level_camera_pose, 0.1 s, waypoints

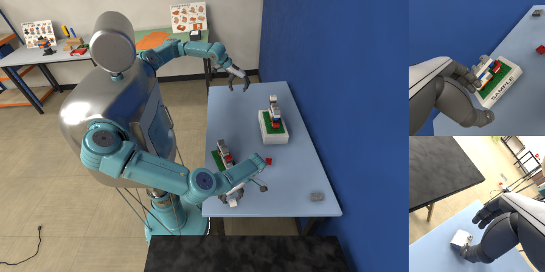R 26 878 471, 0 100 0, -98 0 -22, 47, tips 15 16 124, 21 78 125, 4 78 125. L 107 636 969, 0 100 1, -98 -1 20, 48, tips 15 -15 124, 21 -78 125, 4 -78 125. Base. Camera 926, -8 70 71, 99 11 0
R506720368500600500402500478047t500500500i500500500m500500500 L527659492500600501402499520048t500500500i500500500m500500500 B500500500

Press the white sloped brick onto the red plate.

R506723368500600500402500478048 L527659492500600500402500519048t500501500i500501500 B501500500
